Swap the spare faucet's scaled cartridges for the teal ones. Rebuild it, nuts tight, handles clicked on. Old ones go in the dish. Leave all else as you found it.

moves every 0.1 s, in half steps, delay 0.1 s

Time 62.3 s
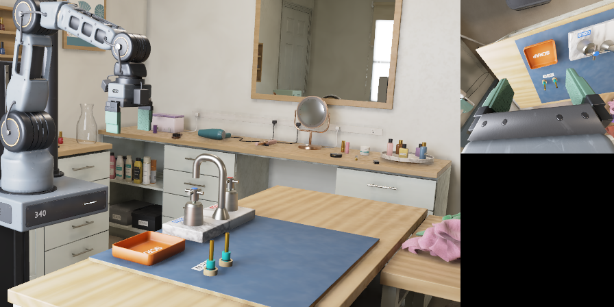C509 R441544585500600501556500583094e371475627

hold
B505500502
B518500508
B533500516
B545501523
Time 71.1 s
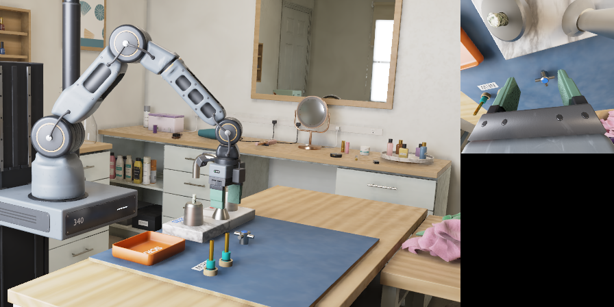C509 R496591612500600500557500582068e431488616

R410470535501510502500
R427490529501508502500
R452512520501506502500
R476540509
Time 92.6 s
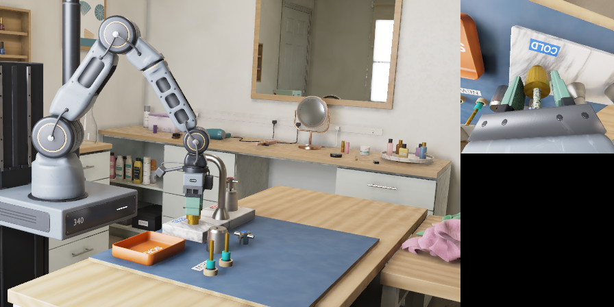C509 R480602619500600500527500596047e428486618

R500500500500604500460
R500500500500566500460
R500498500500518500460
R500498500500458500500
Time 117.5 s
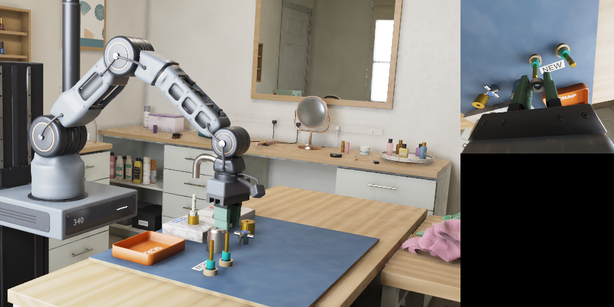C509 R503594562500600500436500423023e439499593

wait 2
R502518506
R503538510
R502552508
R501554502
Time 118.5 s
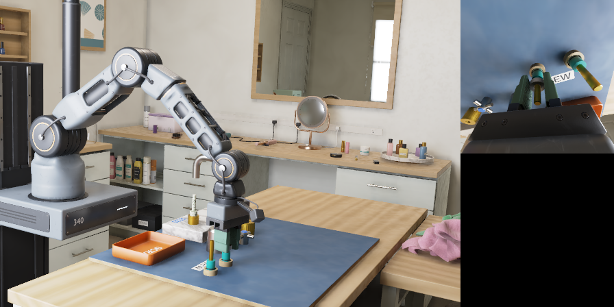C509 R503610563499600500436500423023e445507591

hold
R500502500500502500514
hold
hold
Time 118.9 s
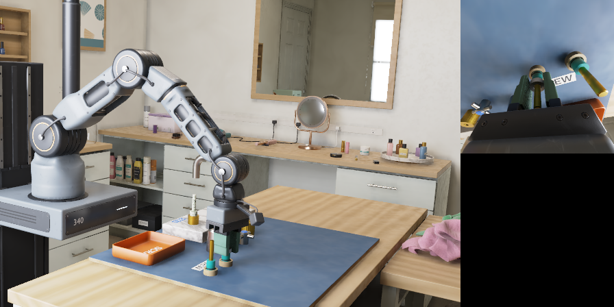C509 R503610563500600500435500424024e445507591

hold
hold
hold
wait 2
R500482500
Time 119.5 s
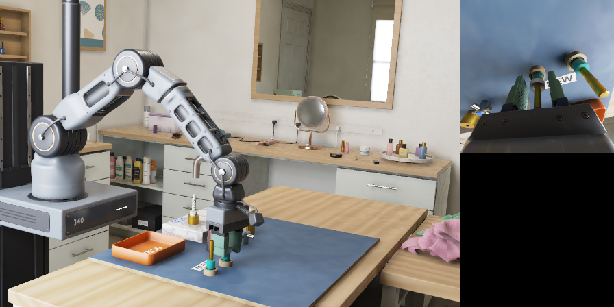C509 R503610563500600500435500424037e445507591

R500460500
R500438500
R499430502500500500488
R493438519
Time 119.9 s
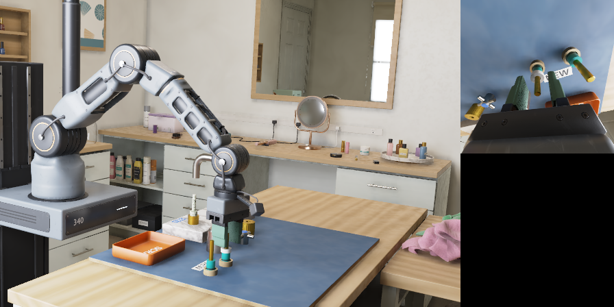C509 R503600563500600500435500424037e440501593

R483454540
R471468567
R463478586
R461484597
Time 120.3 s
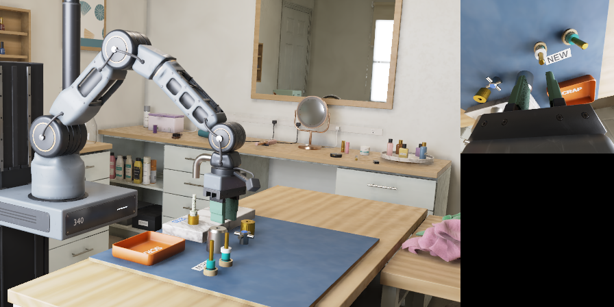C509 R499591574500600500435500424025e433492601

R460486597
R460486597
R459484595
R460484597
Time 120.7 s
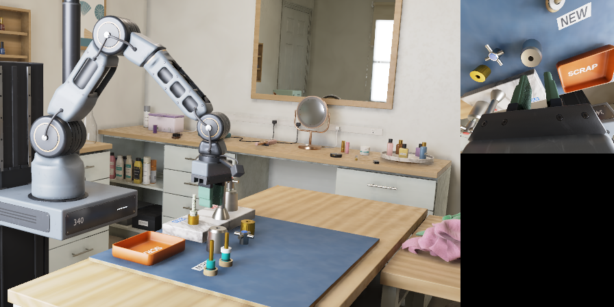C509 R490588595500600500435500424025e425484611

R461486595
R464494585
R471506571
R482528545
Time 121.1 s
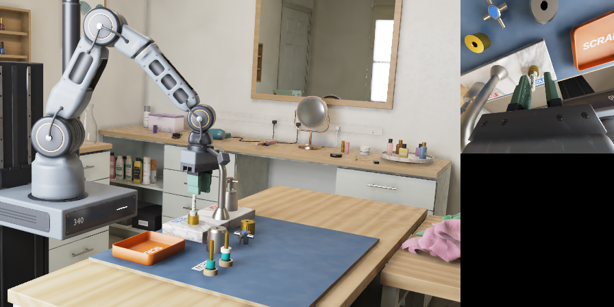C509 R481586614500600499435499424025e418481618

R493544519
R499548504
R501540502502498499474
R500524500
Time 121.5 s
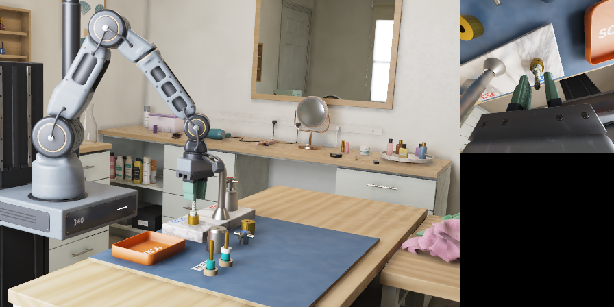C509 R480595619500600500436499424025e423483618

R499510498
hold
hold
hold
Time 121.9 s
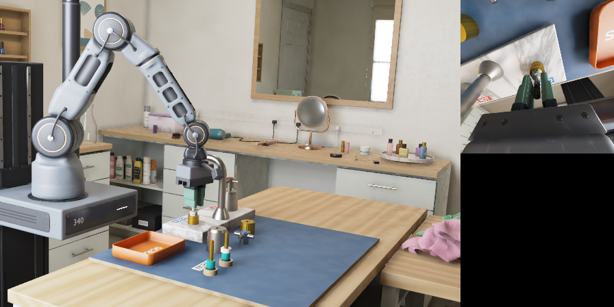C509 R480597619500600500436500423010e424484618

hold
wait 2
R500488500
R500476500
R500458500
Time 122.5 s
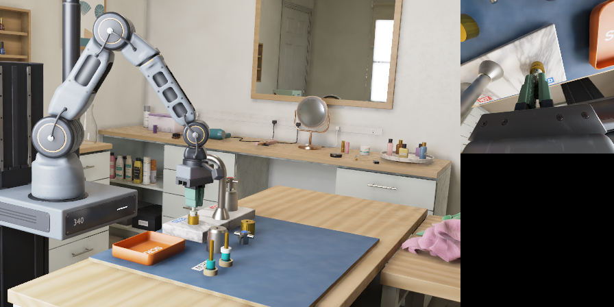C509 R480596619500600500436500423009e423483618

R500442500500502500500
R499424496500504500500
R492416488500504500500
R483420470500504500500
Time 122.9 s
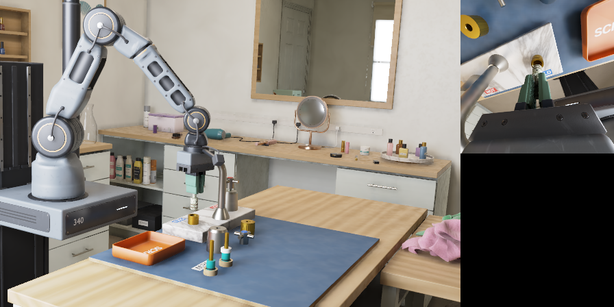C509 R480583618500600500435500424009e413479618

R473432452498504501500
R461470430498506501500
R452508414501506502500
R448532409501506502500
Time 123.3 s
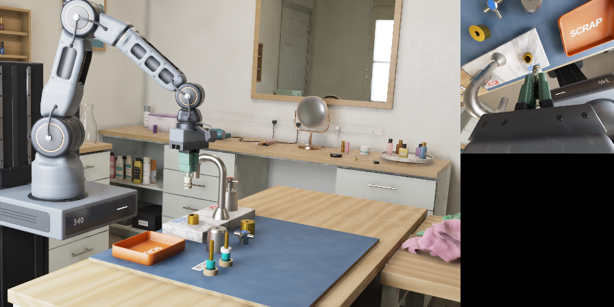C509 R473572606501600500432500427009e403476615

R449542411498506501500
R450546413498506501500
R449548411
R449548411498504501500
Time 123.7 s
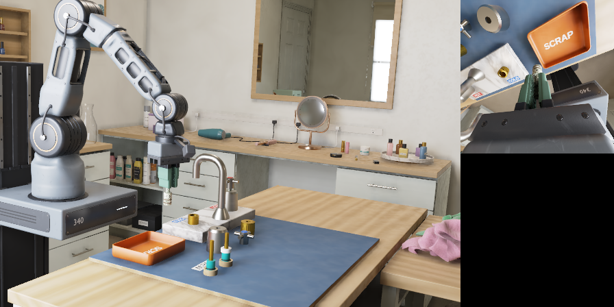C509 R462581587500600501429501430009e403477611

R450546415498506501500
R462536434
R475526455498502501500
R487514477
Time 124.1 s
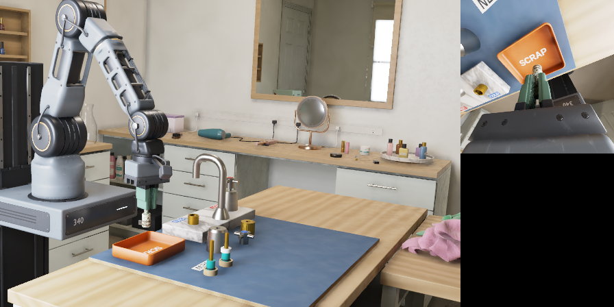C509 R453589571500600500427500432009e406478604

hold
hold
hold
R500516500
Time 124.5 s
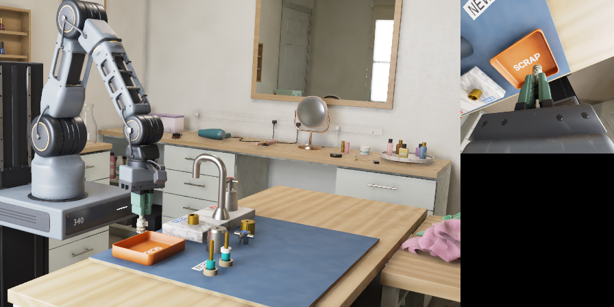C509 R452590569500600499427500432009e407478604

R500536500
R500552500
R500558500
R500550500
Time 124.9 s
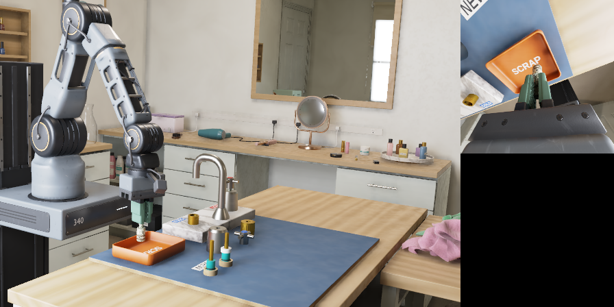C509 R452599569500600500427500432009e413482598

R500534500500500500517
R498516501
hold
hold
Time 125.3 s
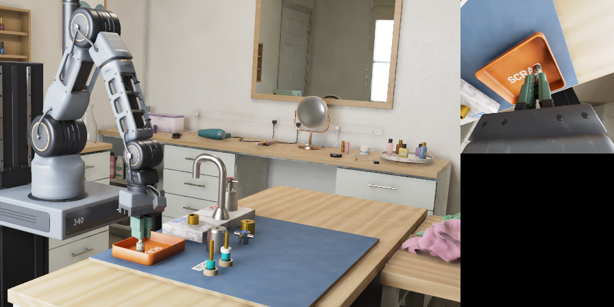C509 R452605569500600500427500432016e417484596

hold
hold
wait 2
R500480500
R502458499
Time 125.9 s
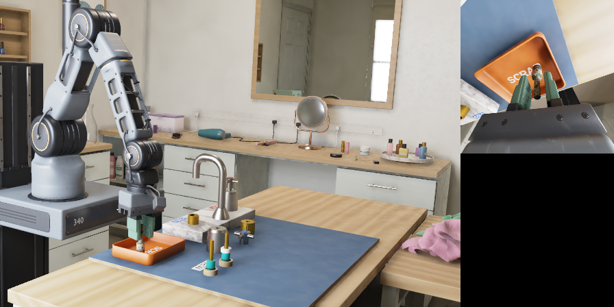C509 R452605569500600500427500432026e415483597

R506434500
R516424499500498500500
R544444495500496500500
R576470490502494499500
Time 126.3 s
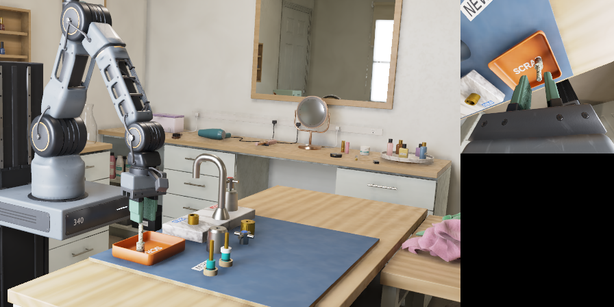C509 R455591569500600499427500431026e409479603

R600498487502492501500
R605512488500492500500
R607518488500492500500
R609520487500492500500
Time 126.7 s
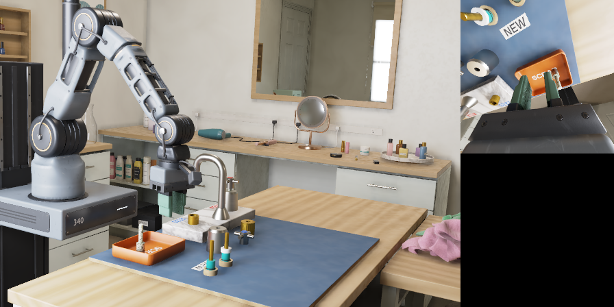C509 R476590566500600500431500427026e423486598

R609522487499492498500
R603520489499492498500
R581514491
R557510494499496498500
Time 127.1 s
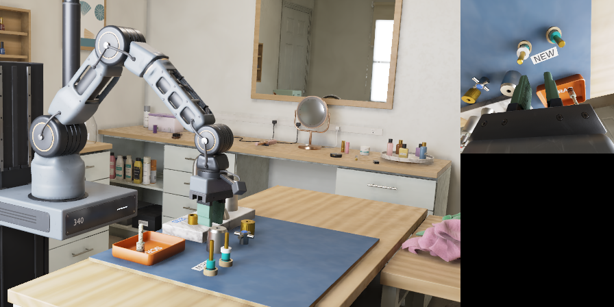C509 R498594564499600500436500423026e437497594

R528506496
hold
R500500500
hold
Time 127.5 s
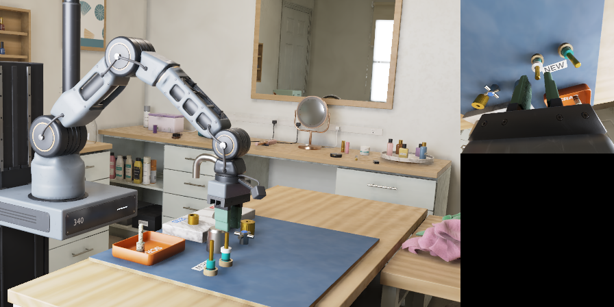C509 R503595563500600500437500423026e439499593

hold
hold
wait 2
R500520500
R500542500
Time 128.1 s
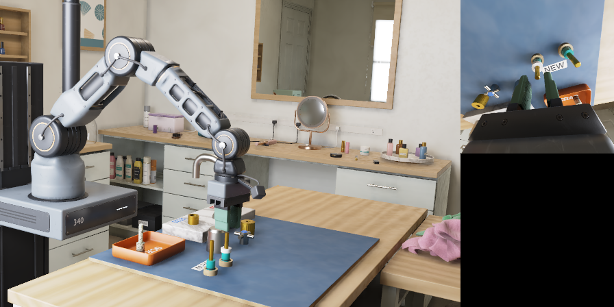C509 R503597563500600500437500423026e440500593

R500550500
R500544500500500500474
R498526501
R500510500
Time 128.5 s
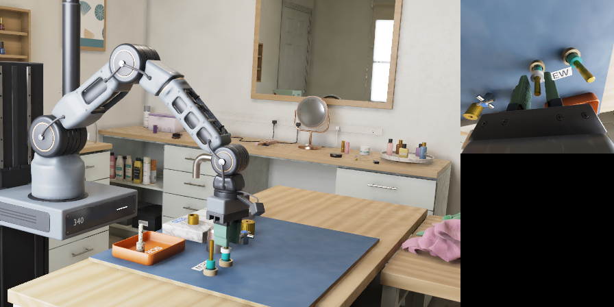C509 R503606564500600500437500423026e443504592

hold
R500500500
hold
hold
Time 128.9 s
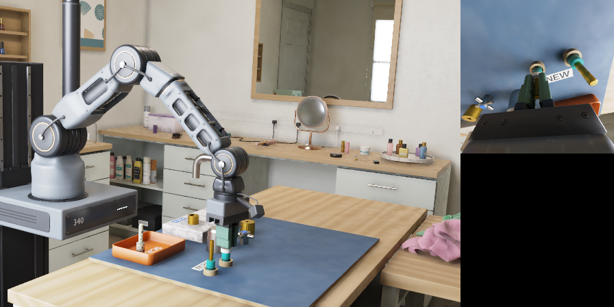C509 R503606563500600500437500423009e443504592

hold
hold
R500480500
R500456500
R497430505500494500500
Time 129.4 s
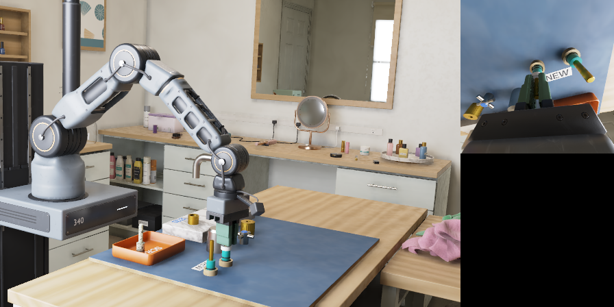C509 R503601563500600500437500423009e441502592

R495416512500488500500
R489410526501486502500
R482414545501484502500
R472438569500484500500
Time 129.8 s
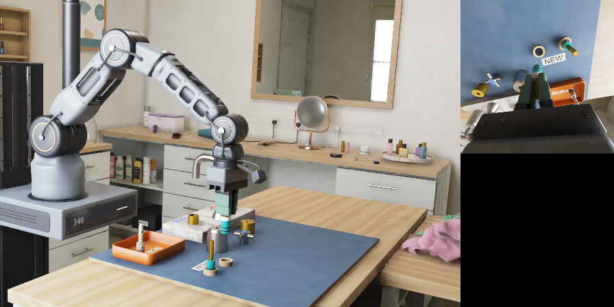C509 R501583569500600500445500417009e433492598

R463466588500484500500
R458490600501484502500
R457506602501484502500
R457514602502484499500
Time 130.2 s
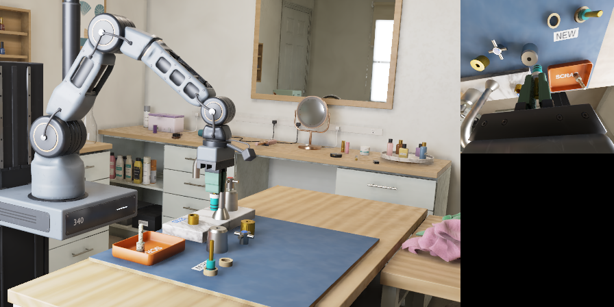C509 R492579590500600499455499410009e424484608

R457516604502484499500
R459514602500484500500
R460514599501484502500
R467510578502486501500
